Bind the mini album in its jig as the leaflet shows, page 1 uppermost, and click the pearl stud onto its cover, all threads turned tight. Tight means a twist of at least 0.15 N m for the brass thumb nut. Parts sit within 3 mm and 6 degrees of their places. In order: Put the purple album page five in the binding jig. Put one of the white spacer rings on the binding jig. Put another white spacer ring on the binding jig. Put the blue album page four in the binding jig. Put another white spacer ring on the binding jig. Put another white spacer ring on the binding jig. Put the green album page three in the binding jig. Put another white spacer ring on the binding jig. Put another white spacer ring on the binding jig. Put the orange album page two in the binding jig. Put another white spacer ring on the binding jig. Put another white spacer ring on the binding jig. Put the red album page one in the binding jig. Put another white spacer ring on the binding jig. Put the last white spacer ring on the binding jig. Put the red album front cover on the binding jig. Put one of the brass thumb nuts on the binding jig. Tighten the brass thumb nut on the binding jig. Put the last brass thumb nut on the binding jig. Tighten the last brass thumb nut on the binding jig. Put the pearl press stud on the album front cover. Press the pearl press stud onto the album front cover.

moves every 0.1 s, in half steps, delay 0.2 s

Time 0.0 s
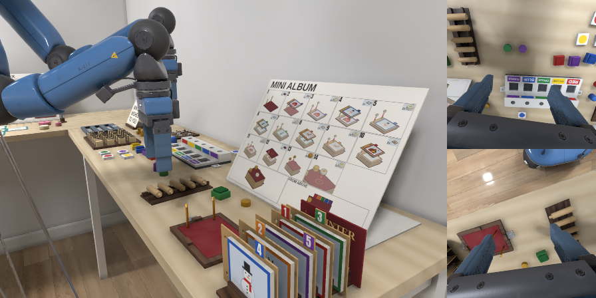C515 R465549408500600500460500592094e390516410 L457532491500600500460500592094e382499502

hold
B502500497
B506498489
B511496477
B517494466
B522493457
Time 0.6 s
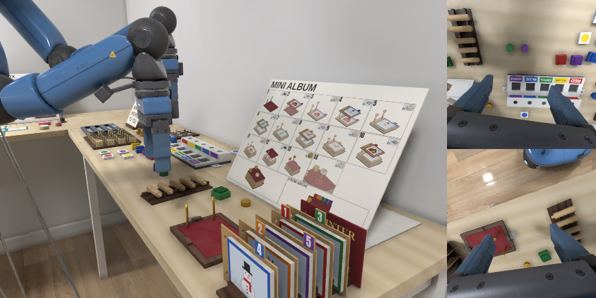C515 R465549406500600500463500593094e390516409 L459532488501600500463500593094e384499501

B526491449
B529490442
B531489437
B532488435
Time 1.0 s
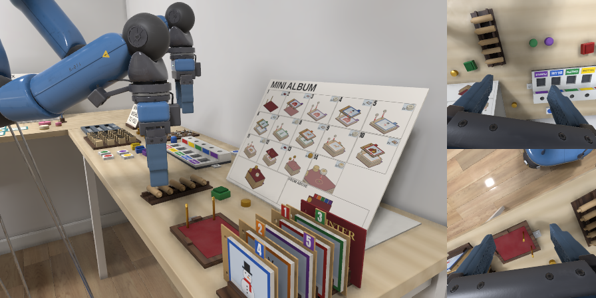C515 R469549387500600500476500597094e394516403 L475532470500600500476500597094e399499494

B533488434
B532488435
B530489438
B527490444
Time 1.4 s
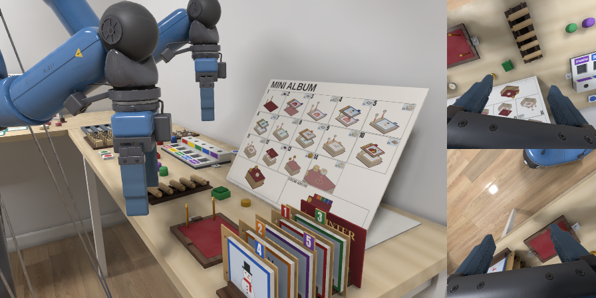C515 R468549361500600500496500600094e398516391 L491532441500600500496500600094e422499480

B524492451
B520493460
B515495469
B510497480
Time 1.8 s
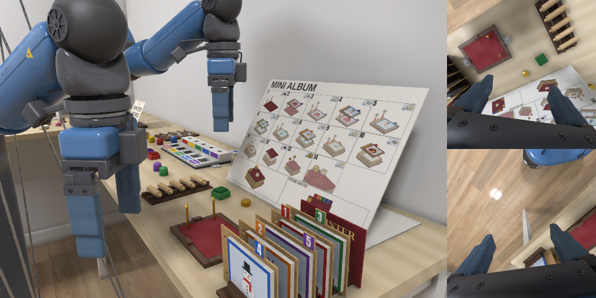C515 R464550339500600500513500599094e399516381 L499532414500600500513500599094e439499464

B505499491
hold
hold
hold
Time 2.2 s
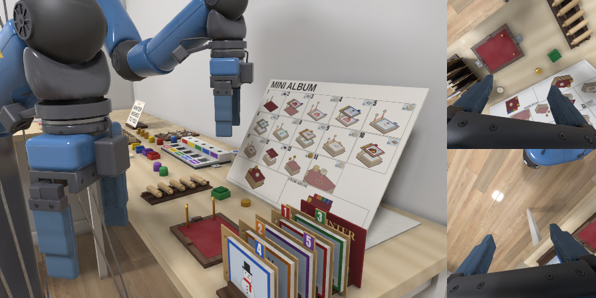C515 R462550333500600500518500598094e399516377 L501532406500600500518500598094e444499457

hold
hold
E501500
R500500500 L500500500 E514500
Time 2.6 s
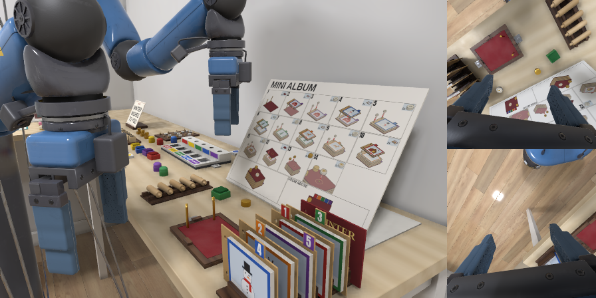C515 R461549333500600500518500598094e399516377 L500532407500600500518500598094e444499457

E541500
E575500
E603500
E615500
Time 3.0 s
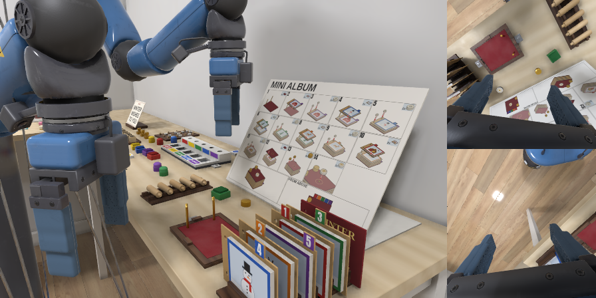C515 R462549333500600500518500598094e399516377 L501532406500600500518500598094e444499457

E609500
E584500
hold
hold
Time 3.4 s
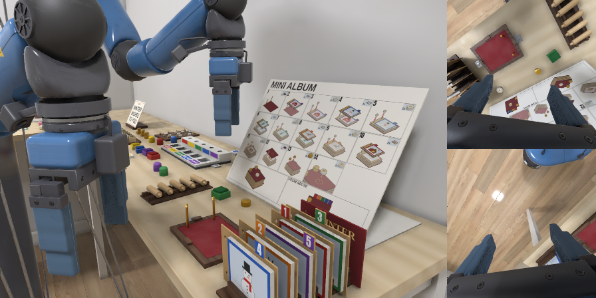C515 R462549333500600500518500598094e399516377 L501532406500600500518500598094e444499457

hold
hold
hold
hold
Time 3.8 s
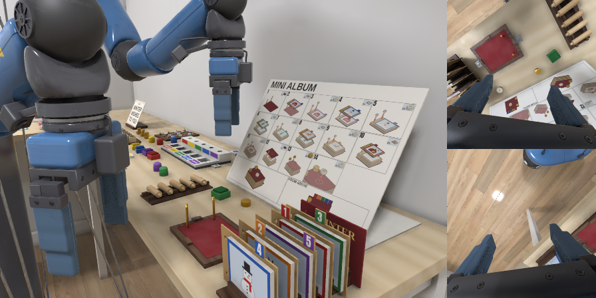C515 R462549333500600500518500598094e399516377 L501532406500600500518500598094e444499457

hold
R509498498500492500500
R519498499500482500500
R534496499500466500500
R547494497500454500500
R552492499500446500500
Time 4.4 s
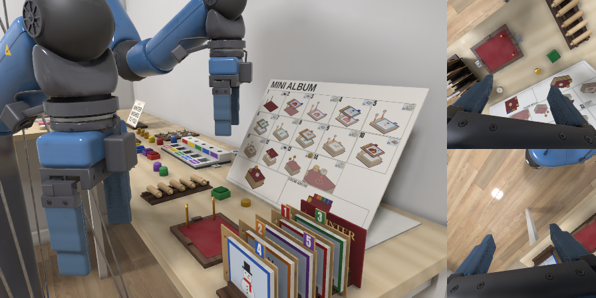C515 R464549333500600500508500600094e401515376 L501532406500600500518500598094e444499457

R552492501500444500460
R551490502500444500460
R549490502500444500460
R551488504501442498500
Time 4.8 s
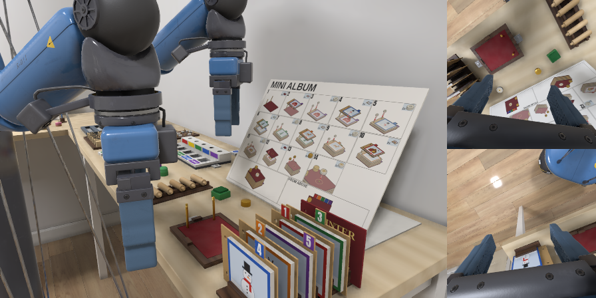C515 R476548333500600500467500594094e409513372 L501532406500600500518500598094e444499457

R552488507501442498500
R552486509500444500460
R552486509500444500460
R551484511500444500465
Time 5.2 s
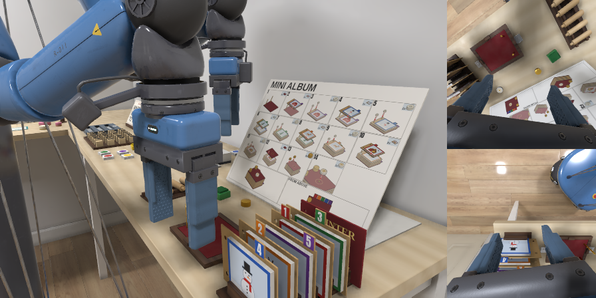C515 R488545334500600500429500571061e418509369 L501532406500600500518500598094e444499457

R550482513501444498500
R552482513501442498500
R553480518500442500500
R555476520498444499500
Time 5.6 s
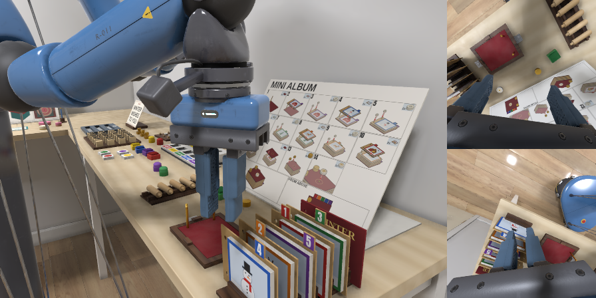C515 R499542336500600500406499534019e428504368 L501532406500600500518500598094e444499457

R556476523501444498500
R555478524501444498500
R553484524500444500500
R542498519500446500500
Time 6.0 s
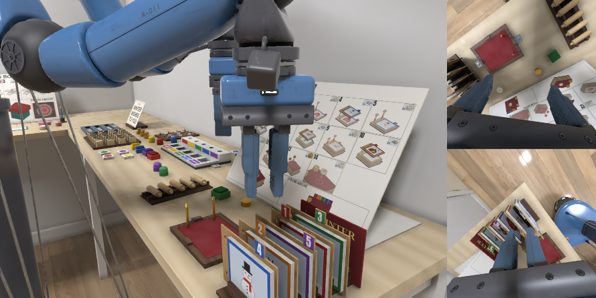C515 R512537341500600500400500490019e437497368 L501532406500600500518500598094e444499457

R529510515501450498500
R514518508501464498500
R506518502500482500500
R500510500500494500500
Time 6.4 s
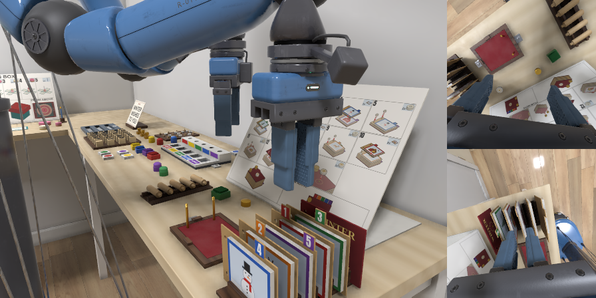C515 R520538345500600500412500453019e445491368 L501532406500600500518500598094e444499457

hold
hold
hold
hold
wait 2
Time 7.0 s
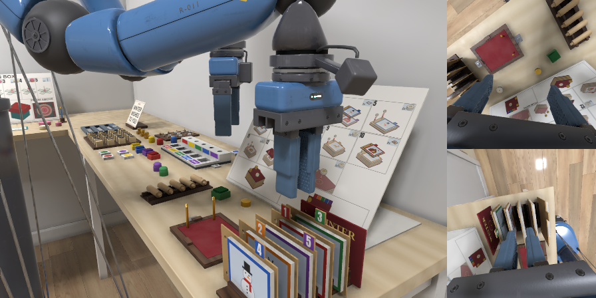C515 R520539345500600500414500449019e445491369 L501532406500600500518500598094e444499457

R498508501 L512490510495494496500
R500520500 L529478521490486491500
R502536501 L555462539484476485500
R502548501 L576448555475468478500
R499550502 L587440565472462473500
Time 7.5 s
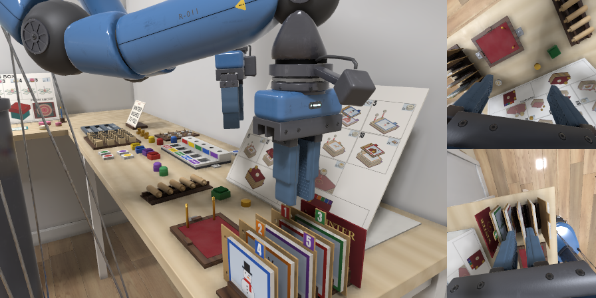C515 R520543345500600500414500449019e445491369 L505529409505600495511505599094e445500459

R499544502 L591438568470460473500
R500538500 L589438566472460473500
R501534498 L582440561474464474500
R499530498 L562454545481474480500
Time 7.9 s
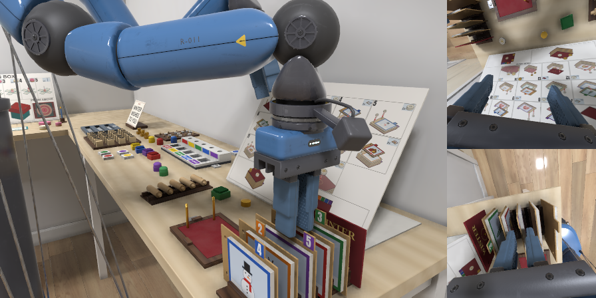C515 R521553345499600500414500449019e445492369 L525515424528593478485527595094e448502468

R498526499 L538472528489484488500
R500520500 L517486513495492494500
R500512500499500498488 L505496504
L500500500501500498500
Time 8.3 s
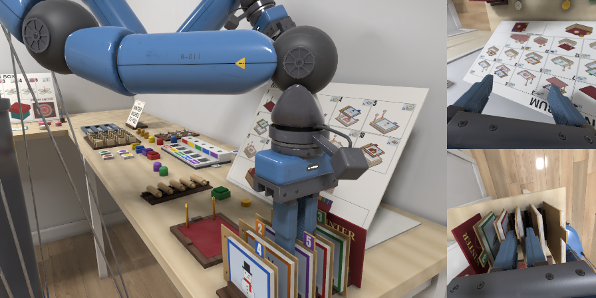C515 R520560345499600500414500449019e445491368 L537507432544586473473541587094e450502474

R498502501500500500500 L498500499
L498500499500500500500
R500498500
hold
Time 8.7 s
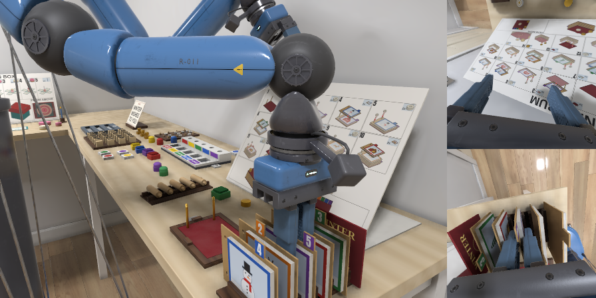C515 R520561345500600500414500449008e445492369 L537507433545585473473542587094e450502474

hold
R500494500
R500486500
R500478500
R499470502
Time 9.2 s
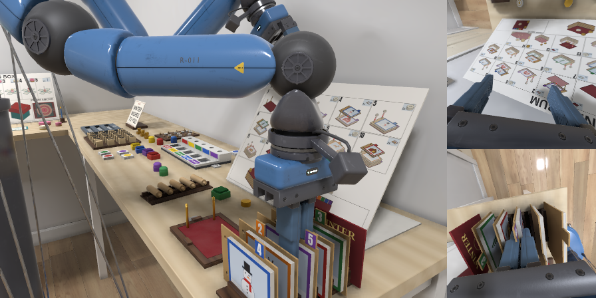C515 R521560345500600500414500449007e445491369 L537507432545585473473541587094e450502474

R498458501
R498446499
R500432500
R500420500
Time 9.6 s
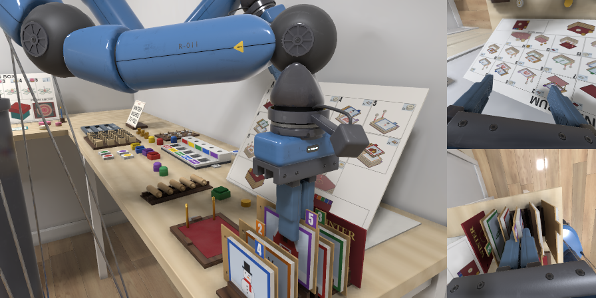C515 R520552345500600500414500449007e444492369 L537507432545585473473541587094e450502474

R500418500495496503500
R498424501488494507500
R493444508475488516500
R489464518460480522500
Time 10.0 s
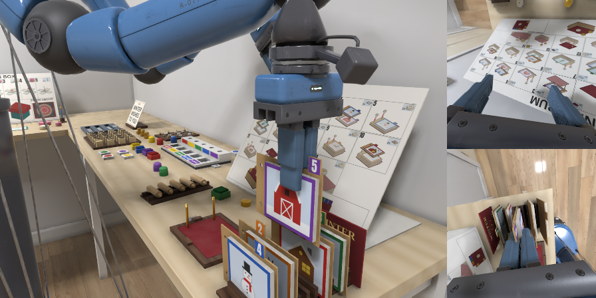C515 R520535345499600497415498447007e445491369 L537507432545585473473541587094e450502474

R488480528454476522500 L499500502
R486490535452476521500
R484494539452476521500
R481496538452476521500
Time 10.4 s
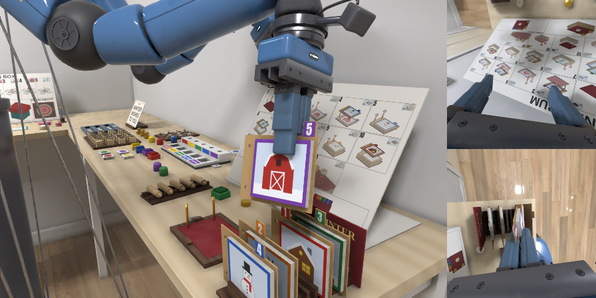C515 R518528349487593467426469440007e448490378 L537507433545585473473541587094e450502474

R480496534452476521500
R482494534453476520500
R483494537451476519500
R483494537451476519500 L499498498
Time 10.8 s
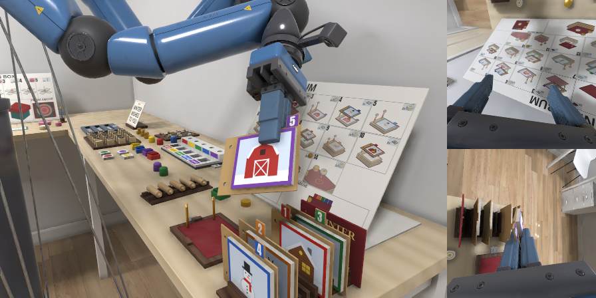C515 R514527358483572433445437446007e445494391 L537507433545585473473541587094e450502474

R483496537451476517500 L492498485502502501500
R485494537451476517500 L482498468503504503500
R487494538451476517500 L465498440506506508500
R489492538454476516500 L453498418512506510494
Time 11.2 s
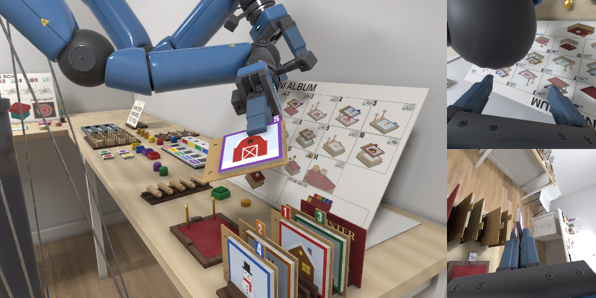C515 R511526366491540409464413466007e439498400 L536507430544586474473540587094e450502473

R491492537454474514500 L446496405515508513500
R492494535457476512500 L444494400516510515500
R492496527469482508500 L444492400516508515500
R494496519480488505500 L444494400516508517500
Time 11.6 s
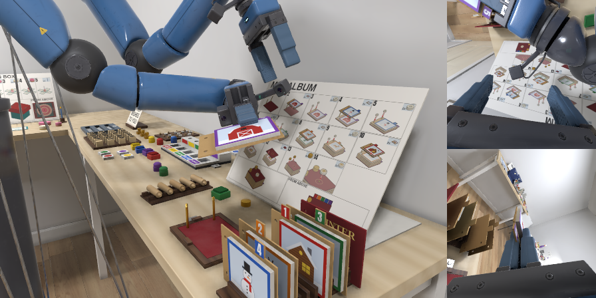C515 R509525375507505400479402494007e433501406 L526506412535591480475530592094e450498463

L443500402516510517500
L440510405514510515500
R500500500500500500500 L434524412510508509500
L431538422507508506500
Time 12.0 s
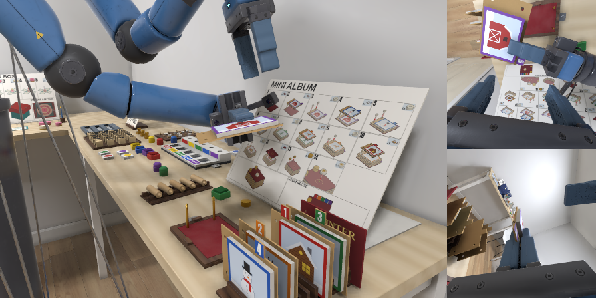C515 R508524378514492401482402505007e429503407 L513506390522597490479515597088e451488447

L435550435505508504500
L446554451502506501500
R500498500 L469544472500504500500
L490526491500504500500
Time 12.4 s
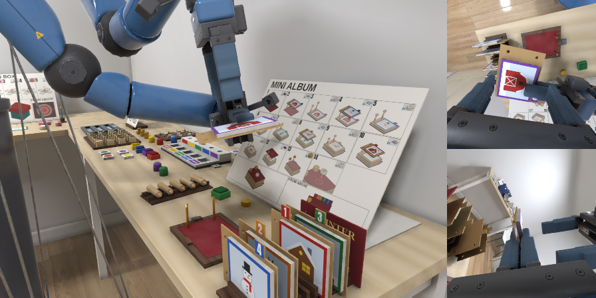C515 R508524378514492401482402505007e429503407 L499516374518598495484508598088e445485438

L501510498
hold
hold
hold
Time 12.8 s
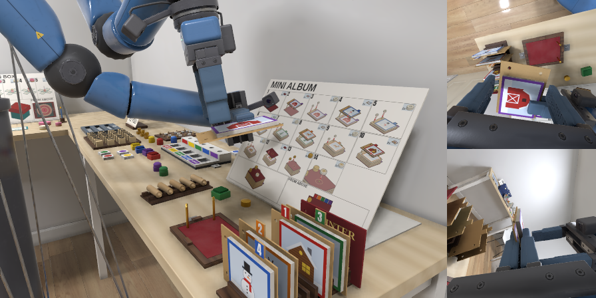C515 R508524378514492401482402505007e429503407 L496521371518598495486508599088e442486437

hold
hold
hold
L499498502
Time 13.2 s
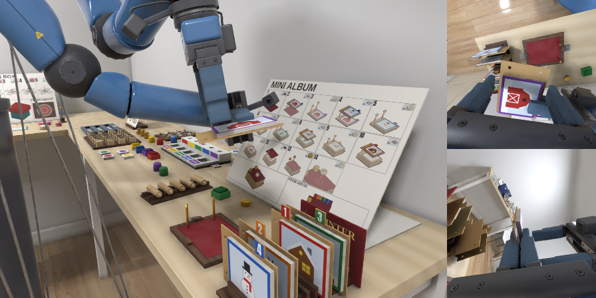C515 R508524378514492401482402505007e429503407 L496521371518598494486508599088e442486437

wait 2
L499508502
L499516502
L499518502
L502514501
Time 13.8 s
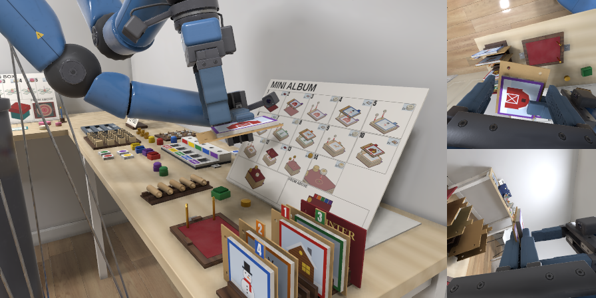C515 R508524378514492401482402505007e429503407 L496522371518598495486508599088e442486437

L502512501502500501500
L500510500
L501508498
L500504500500500500486
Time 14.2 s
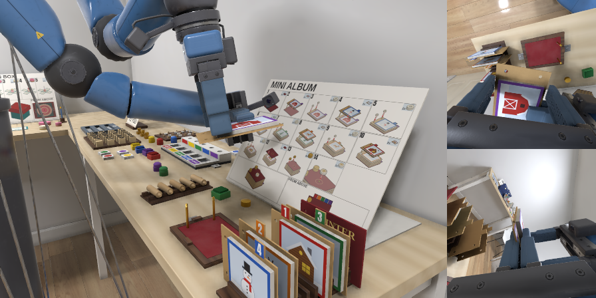C515 R508524378514492401482402505007e429503407 L496525372517598495486507599088e442487438

L500500500
hold
hold
hold
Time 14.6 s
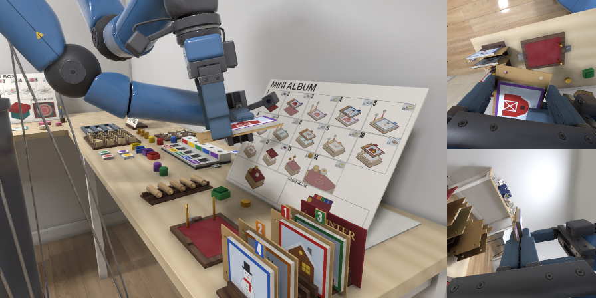C515 R508524378514492401482402505007e429503407 L496526371517598495486507599084e442487438

hold
R500500500500500500517
hold
hold
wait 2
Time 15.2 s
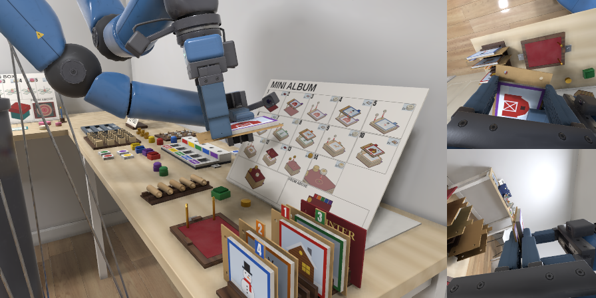C515 R508524378514492401483402505017e430503407 L497526371517598495486507599077e442487438

hold
L501500498
L501498488
L503496474
L505496456
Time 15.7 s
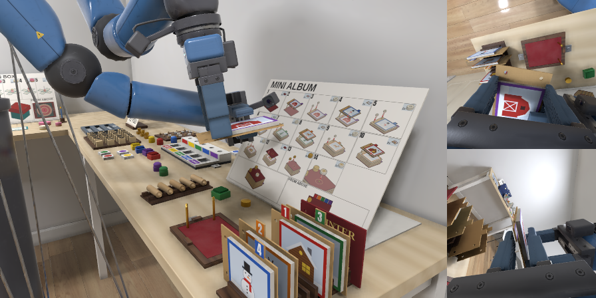C515 R508524378514492401482402505024e430503407 L497526371517598495486507599077e442487438

R498500499 L509492442
R495508496508502502500 L506480450507504496500
R492518493517506507500 L503462470516510494500
R484530483527512508500 L500440492523518494500
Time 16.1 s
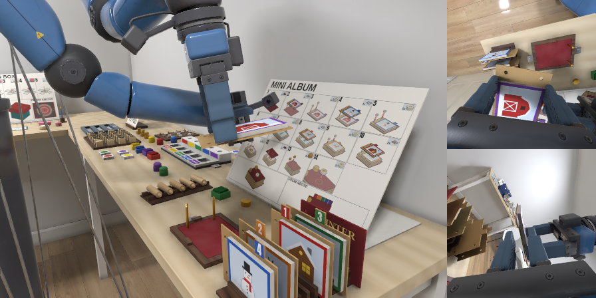C515 R508524378514493401483402505024e429503407 L498525361517598497486506599077e444478431

R477538472536518504500 L500420506526522497500
R474538455539524501500 L504406514523524500500
R471536435540530497500 L512400516517526505500
R467532413539536495500 L521404514513528506500
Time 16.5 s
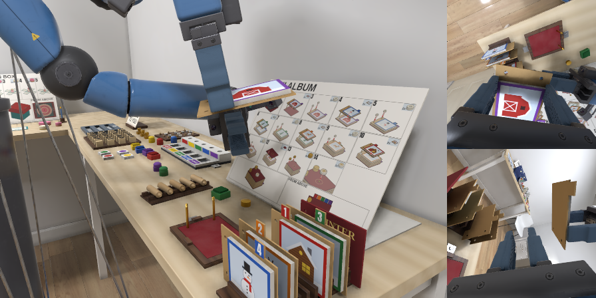C515 R504531373503516401486402484024e429504405 L498510359521597511501489599077e445463422

R465530398539540495500 L528410512509526505500
R461532391539540495500 L532424513505526504500
R454536393540538493495 L532442513501526502500
R446548405544532492500 L528470519506524500500
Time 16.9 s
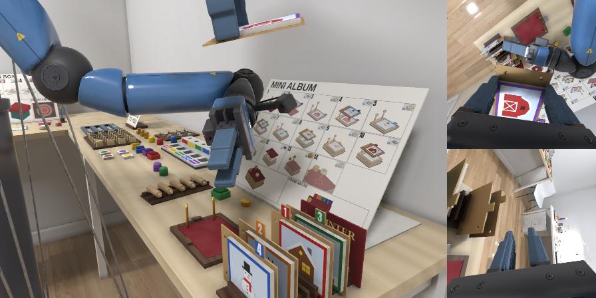C515 R496539353478545414475412461024e430505396 L504489362520597514522481596077e449451420

R440558420546526493500 L522496525514524496500
R442562435546522491500 L514524531523526492500
R449558448546522486500 L506546537531526492500
R464542458540524485500 L497564539532524497500
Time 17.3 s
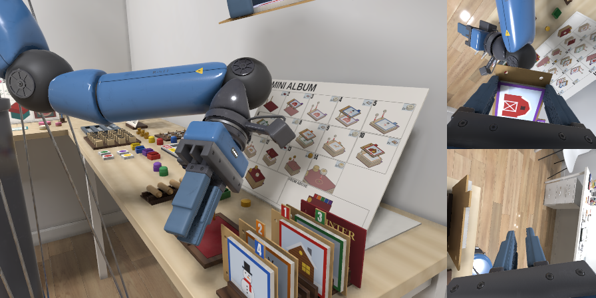C515 R484551333463572441458431441019e428506382 L510485367524595517540474588077e452449421

R485522464535524481500 L488580540529524502500
R513492468529526479500 L479594542519526508500
R539466472523528480500 L474602540511528514500
R561450482517528478500 L468610539503526520500
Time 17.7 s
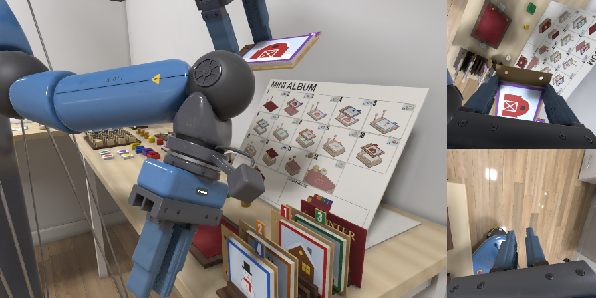C515 R478558323466590472439457434019e424507372 L508501376530590533556456570077e449459422

R575444493513526477500 L463616533495524524500
R581450507513522477500 L459620526486522527500
R584462520511516476500 L459620519480518532500
R578482533509510476500 L464616515475514530500
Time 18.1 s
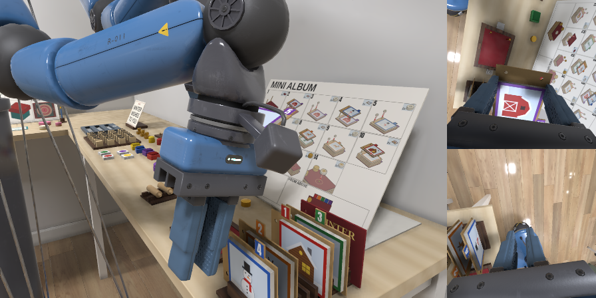C515 R493548320479597490420477444019e433499363 L501526383522594527575466557077e444479432

R567496540509506476500 L471604508470512525500
R550504537508502481500 L478584504474508517500
R532508526504500487500 L487560502480504511500
R515506513 L494530500
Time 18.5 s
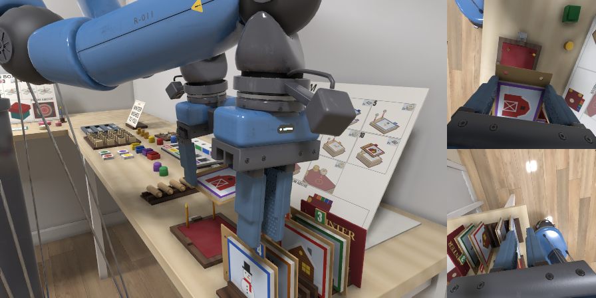C515 R509544327496600499414496449019e439494362 L493551386503600507585494552077e442492444

R503502503 L496508499498500501500
hold
hold
L498504506
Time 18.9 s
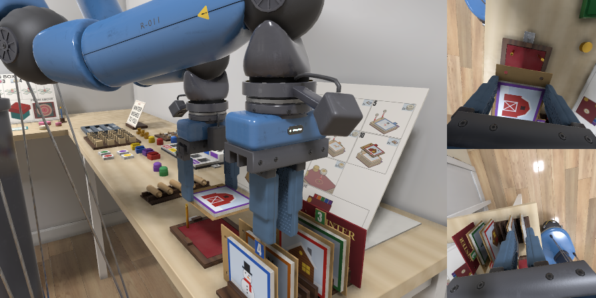C515 R512546330500600500414500449019e439494363 L492557386500600500586500552077e441495448

L496510513
L493512517
L491512518
L491512516
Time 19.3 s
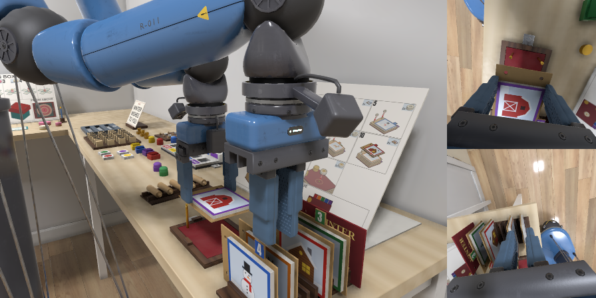C515 R512546330500600500414500449019e439494363 L491558388500600500586500552077e440496449

L494512513501500498500
L495512511
L496512507
L499510504
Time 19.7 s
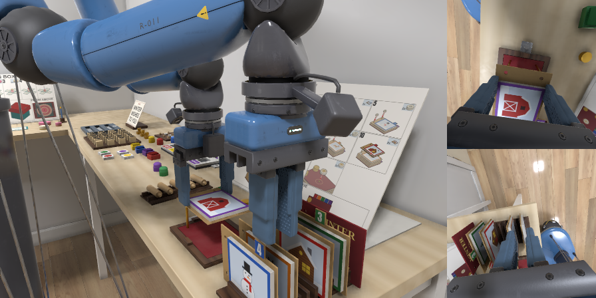C515 R512546330500600500414500449019e439494363 L490561391501600501586499552077e438499452

L499508502
L500508500
L498510499
L498520499
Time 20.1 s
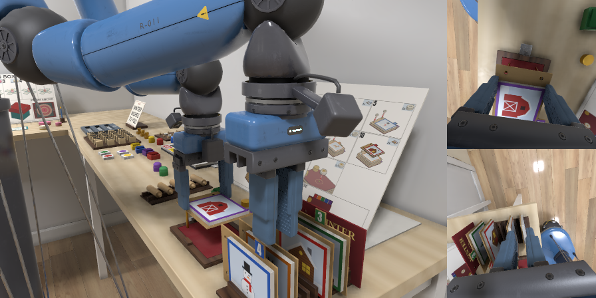C515 R512546330500600500414500449019e439494363 L490563392501600501586499552077e438500453

L500528500
L500518500
L500504500
hold
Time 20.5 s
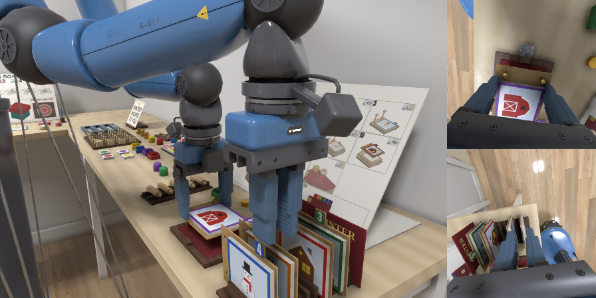C515 R512546330500600500414500449019e439494363 L489568392500600501586499552077e438500452

hold
L500512500
L500524500
L500526500
L500524500
